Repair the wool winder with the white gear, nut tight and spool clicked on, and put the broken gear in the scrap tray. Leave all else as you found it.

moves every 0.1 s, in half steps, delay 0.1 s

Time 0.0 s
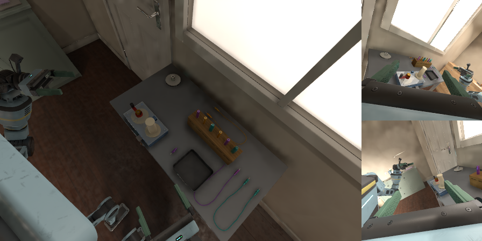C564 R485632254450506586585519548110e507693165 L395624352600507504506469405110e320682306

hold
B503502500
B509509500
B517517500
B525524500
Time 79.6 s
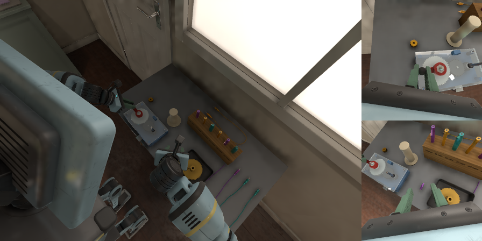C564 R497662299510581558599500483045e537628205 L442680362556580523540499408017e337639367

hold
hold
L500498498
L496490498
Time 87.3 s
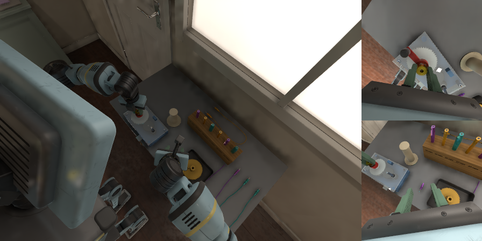C564 R497662299510581558599500483045e537628205 L449680351500600500592500460025e376636370

L502506500500612498500
L502506500500612498500e498496500
L502506500498612498500
L502506500498612498500
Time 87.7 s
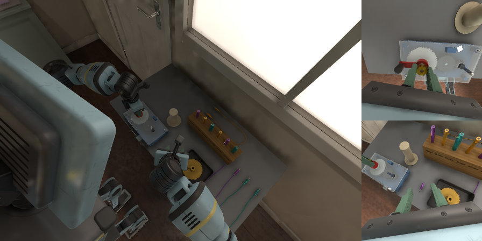C564 R497662299510581558599500483045e537628205 L449680351500600500534500406025e376636370

L502506500498610498500
L502506500498610498500
L502506500498612498500
L502506500498612498500e500494500
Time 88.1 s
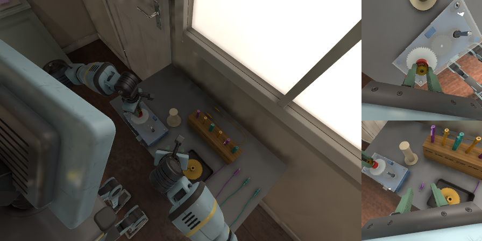C564 R497662299510581558599500483045e537628205 L449680351500600500456500410025e376636370

L502506500498612500500
L502506500498612500500
L502506498498612498500
L502506498498612498500
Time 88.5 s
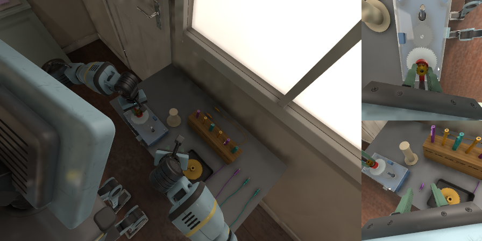C564 R497662299510581558599500483045e537628205 L449680351500600500404500471025e376635370

L502506498498612500500
L502506498500612500500
L502506498500612498500e502498500
L502506498498612500500
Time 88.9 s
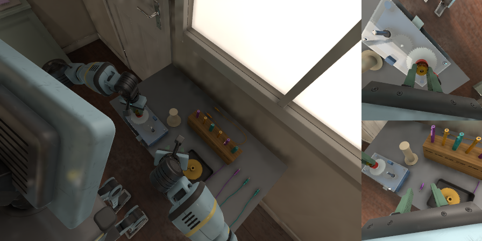C564 R497662299510581558599500483045e537628205 L449680351500600500413500549025e376635370

L502506498498612500500
L502506498498612498500
L500506500498614498500e498496500
L500506500498604498500
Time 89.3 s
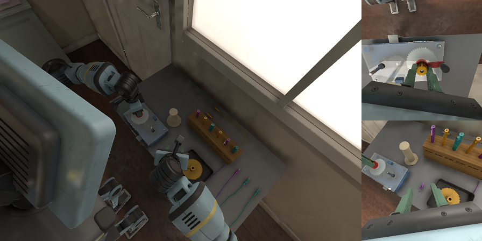C564 R497662299510581558599500483045e537628205 L449680351500600500476500597025e376634370

L500506500498566500500
L502506500498526500500
hold
hold
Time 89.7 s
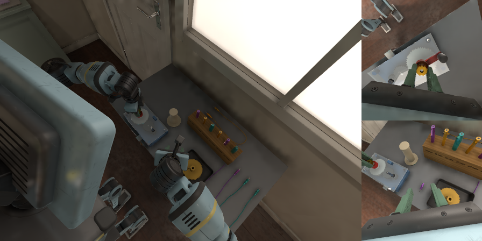C564 R497662299510581558599500483045e537628205 L449680351500600500505500600025e376634370

L500506500500500500511
hold
hold
hold
L500498500500494500500
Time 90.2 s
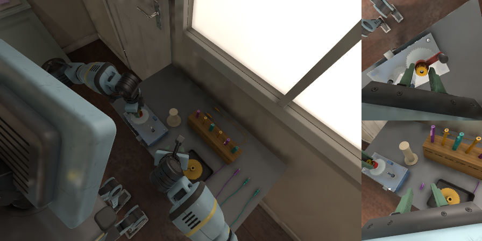C564 R497662299510581558599500483045e537628205 L450681351500600500505500600036e376634370

L500498500500456500500
L502500500500414500500
L500500498500394500500
L500500500500390500500e500498500
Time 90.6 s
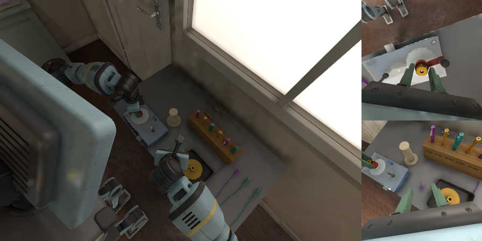C564 R497662299510581558599500483045e537628205 L450681351500600500464500593036e376635370

L500500500500390500500
L500500500500390500500
L500500500500390502500
L500498500500390502500
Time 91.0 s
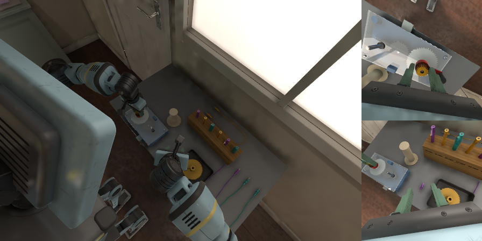C564 R497662299510581558599500483045e537628205 L450681351500600500408501539036e376635370

L500498500500390500500e500496500
L500500500500390500500
L500500500500390500500
L500500500500390502500
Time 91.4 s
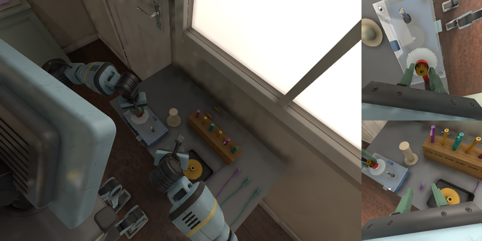C564 R497662299510581558599500483045e537628205 L450681351500600499409500459036e376635370

L500500500500390502500
L500500500500390502500e502500500
L500500500500390500500
L500500500502390500500
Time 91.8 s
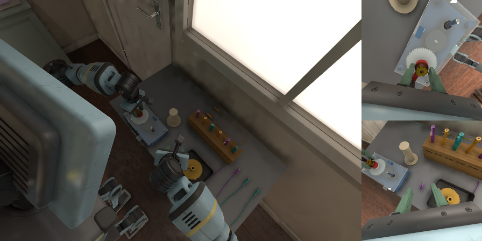C564 R497662299510581558599500483045e537628205 L450681351500600499467499406036e376636370

L500500500502392502500
L500500500500390502500e502498500
L500500500500390500500
L500498500500390500500
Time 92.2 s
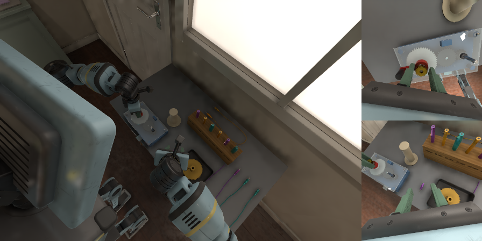C564 R497662299510581558599500483045e537628205 L450680351500600499546500411036e376636370

L500500500500390502500
L500500500500390502500
L500500500500390500500e500498500
L500498500500390500500
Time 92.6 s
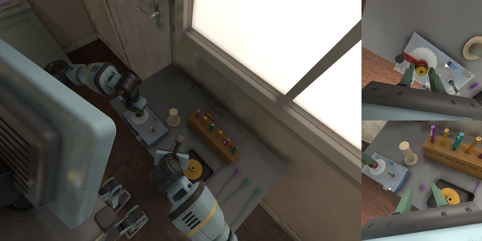C564 R497662299510581558599500483045e537628205 L450680351500600499596500472036e376637370

L500498500500390502500
L500500500500390502500
L500500500502390502500
L500500500500398502500e500498500
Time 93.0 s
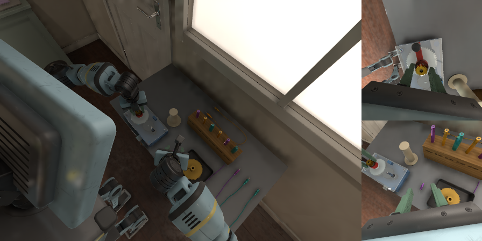C564 R497662299510581558599500483045e537628205 L450680351500600499587500550036e376637370

L500500498500434500500
hold
L500500500500496500500
L500500502500500500464
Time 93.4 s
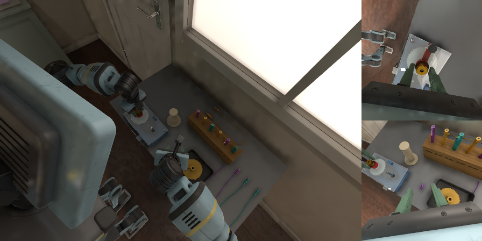C564 R497662299510581558599500483045e537628205 L450680350500600500561500579036e376637370

L500500500
hold
hold
L500500500500508500500
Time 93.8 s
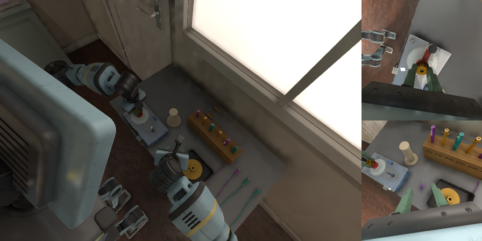C564 R497662299510581558599500483045e537628205 L450680351500600500561500579025e376637370

L500500500500546500500
L500500500500586500500
L500500500500606500500
L500500500500610498500
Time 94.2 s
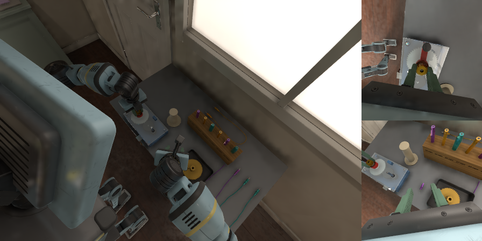C564 R497662299510581558599500483045e537628205 L449680351500600500588500547025e376637370

L502500500500610498500
L502500500498610498500e502494500
L502500500498610498500
L502500500500610498500
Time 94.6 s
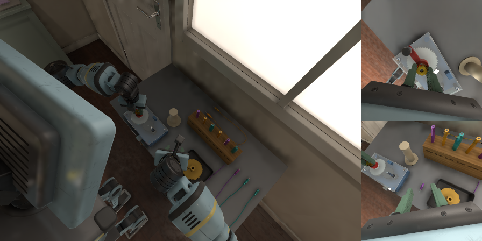C564 R497662299510581558599500483045e537628205 L449680350500600499595500469025e376636370

L502500500500612498500
L502500500498612498500
L502500500498610498500e496492502
L502500500498610498500
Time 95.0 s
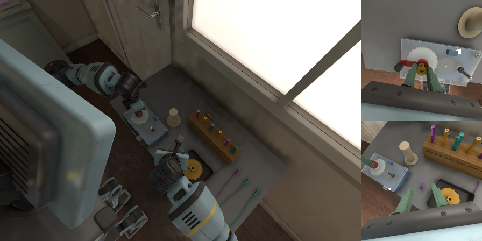C564 R497662299510581558599500483045e537628205 L449680351499600500542500409025e376636370

L502500500498610498500
L502500500498610498500
L504500500498610498500
L502500500498612498500
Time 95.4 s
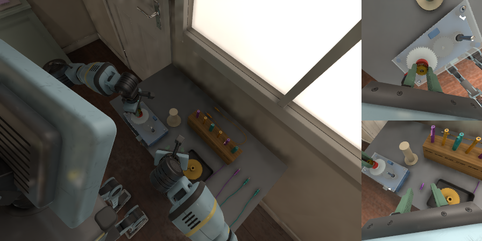C564 R497662299510581558599500483045e537628205 L449680351500600500464500407025e376635370

L502500498498610498500e498496500
L502502498498610498500
L502502498498610500500
L502502498498612500500
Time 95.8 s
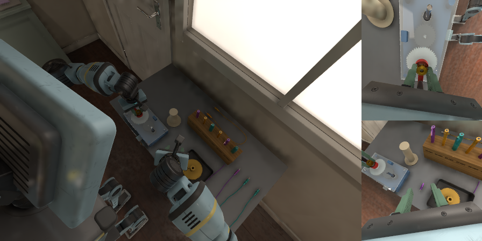C564 R497662299510581558599500483045e537628205 L449680351500600500407500462025e376635370

L502502498498612498500
L502502498498610500500e502496500
L502502498498610500500
L502502498498610498500
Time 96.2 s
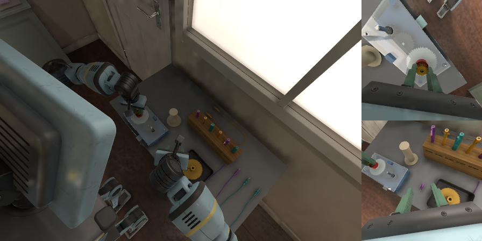C564 R497662299510581558599500483045e537628205 L449680351500600500409500541025e376634370

L500502498498612498500
L500502498498610498500
L500502498498610500500e502494500
L500502498498604500500
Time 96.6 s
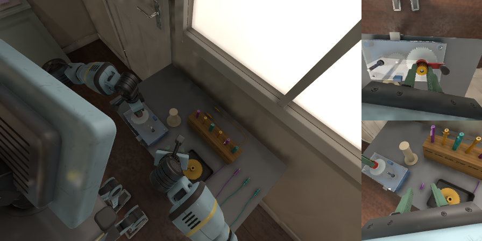C564 R497662299510581558599500483045e537628205 L450680351500600500467500594025e376634370

L500502500498566500500
L500500500498524500500
hold
hold
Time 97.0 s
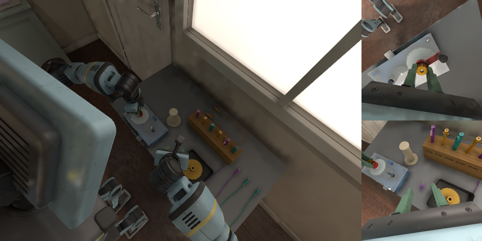C564 R497662299510581558599500483045e537628205 L450680351500600500506500600025e376634370

L500500500498500500511
hold
hold
hold
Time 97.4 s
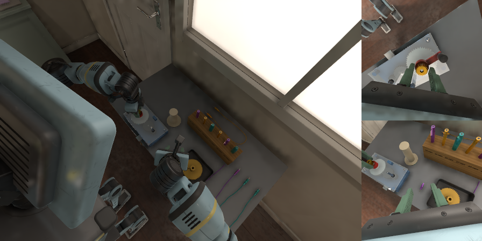C564 R497662299510581558599500483045e537628205 L450680351500600499506501600036e376634370

L500500500500476500500
L500500500500432500500
L500500498500402500500
L500500500500392502500
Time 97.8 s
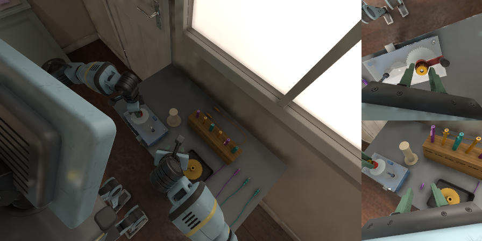C564 R497662299510581558599500483045e537628205 L450680351500600499465501594036e376635370

L500500500500390502500e502496500
L500500500502390500500
L500500500502390500500
L500500500500390500500
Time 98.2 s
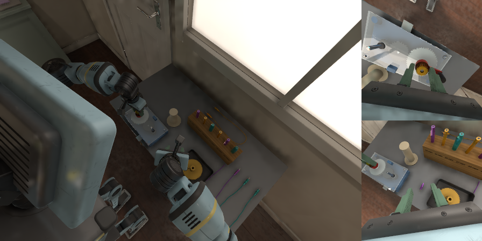C564 R497662299510581558599500483045e537628205 L450680351500600500408500539036e376635370

L500500500500390502500
L500500500500390502500e500498500
L500500500500390500500
L500500500500390500500
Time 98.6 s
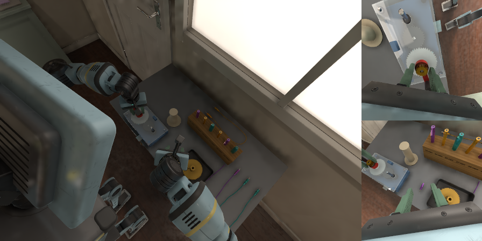C564 R497662299510581558599500483045e537628205 L450680351500600499408500460036e376635370

L500502500500390500500
L500500500500390502500
L500500500500390502500e502500500
L500500500500390502500
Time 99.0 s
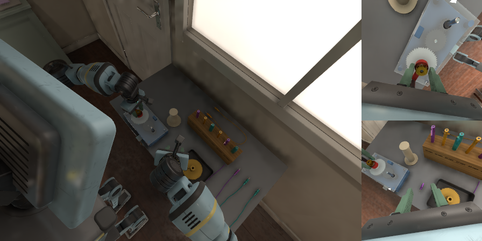C564 R497662299510581558599500483045e537628205 L450681351500600499466499406036e376636370

L500500500502390500500
L500500500502390500500
L500500500500390500500e500498500
L500500500500390502500
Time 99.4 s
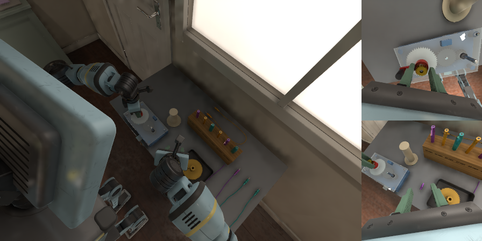C564 R497662299510581558599500483045e537628205 L450681351500600500545499411036e376636370

L500500500500390502500
L500500500500390500500
L500500500500390500500
L500500500500390502500e500498500
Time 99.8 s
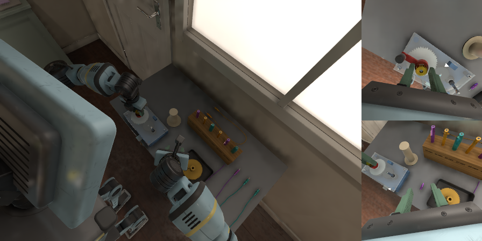C564 R497662299510581558599500483045e537628205 L449680351500600499596499472036e376637370

L500500500500390502500
L500500500500390500500
L500500500500390500500
L500500500500390502500
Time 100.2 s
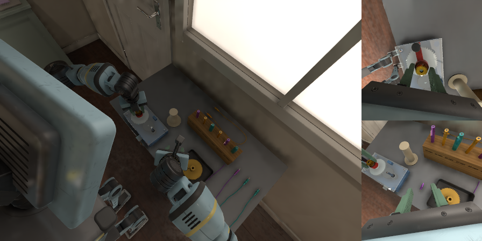C564 R497662299510581558599500483045e537628205 L449680351501600499586500550036e376638370

L500500500500414502500e504498500
L500500500500456500500
hold
hold
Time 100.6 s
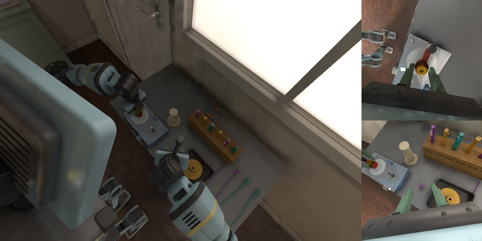C564 R497662299510581558599500483045e537628205 L450680351501600499561500580036e376637370

L500500500500500502464
hold
hold
hold
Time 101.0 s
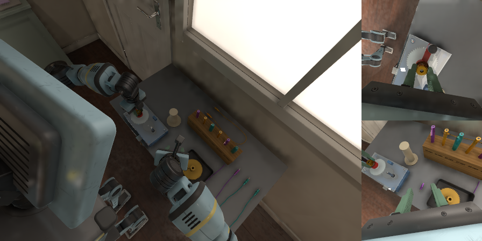C564 R497662299510581558599500483045e537628205 L449680351500600499561501580026e376637370

L500500500500526498500
L500500500500568498500
L500500500500598500500
L502500500500608500500
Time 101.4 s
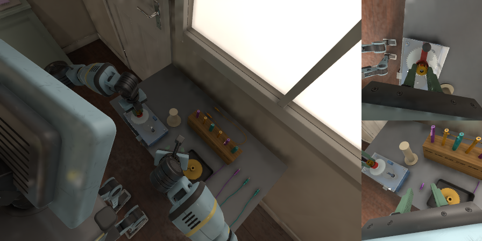C564 R497662299510581558599500483045e537628205 L449680351500600499588500548025e376637370

L502502500500610498500
L502502500500610498500e496490502
L502502500500610498500
L502502500498610498500
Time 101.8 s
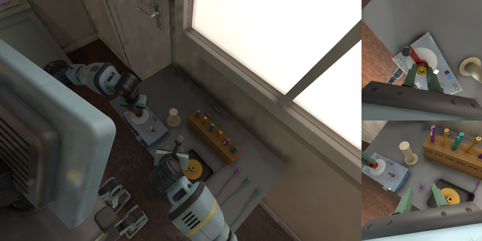C564 R497662299510581558599500483045e537628205 L449681351500600500595500469025e376636370

L502502500498612498500
L502502500500610498500
L502502500500610498500
L502502500498612498500
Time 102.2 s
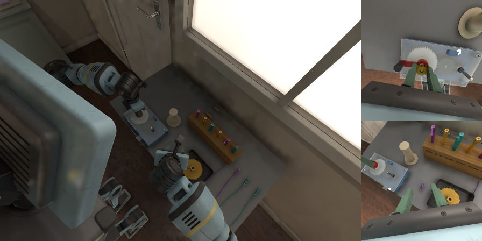C564 R497662299510581558599500483045e537628205 L449681351500600500543500410025e376636370

L502502500498612498500e498494500
L502502500498610498500
L502502500498610498500
L502502500498610498500
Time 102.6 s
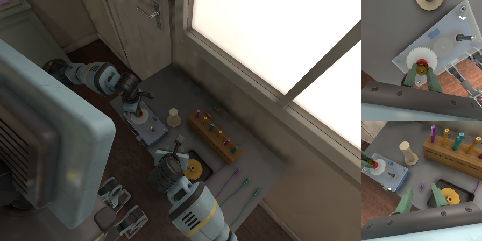C564 R497662299510581558599500483045e537628205 L449681351500600500463500407025e376635370

L502502500498610498500
L502502498498610500500
L502502498498610500500
L502502498498612500500e502496500
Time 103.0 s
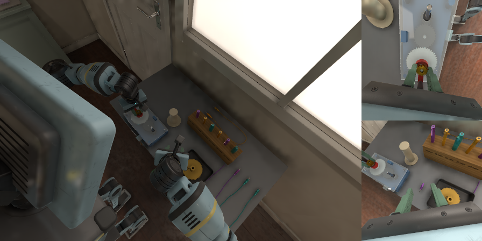C564 R497662299510581558599500483045e537628205 L449681351500600500407500462025e376636370

L502502498498612500500
L502502498498610498500
L502502498498610498500
L502502498500610498500
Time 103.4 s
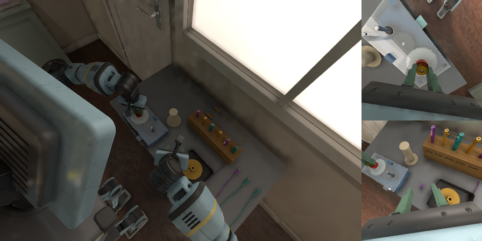C564 R497662299510581558599500483045e537628205 L449681351500600499409500542025e376635370

L502502498500610498500e502496500
L502502498498610498500
L500502498498612500500
L500502500498612498500
